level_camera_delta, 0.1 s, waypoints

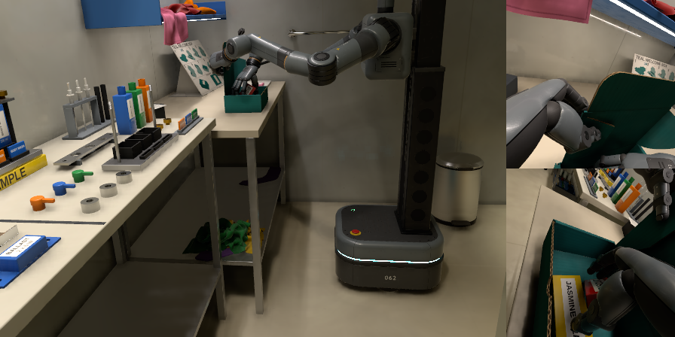R -36 340 1919, 0 100 -3, -66 -2 -75, 76, tips 17 3 124, 28 94 125, 6 98 125, -18 104 120. L -133 201 1850, 15 57 81, 98 2 -19, 1, tips 16 -33 123, 24 -50 124, 6 -50 123, -13 -51 120. Base. Camera 1187, -2 33 94, 100 5 0

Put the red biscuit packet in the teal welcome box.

R500506500500500499509t500493499i500504499m500500501r501492501 L499501501500500501499t505465484i498519490m500517488r500503498 B500500499
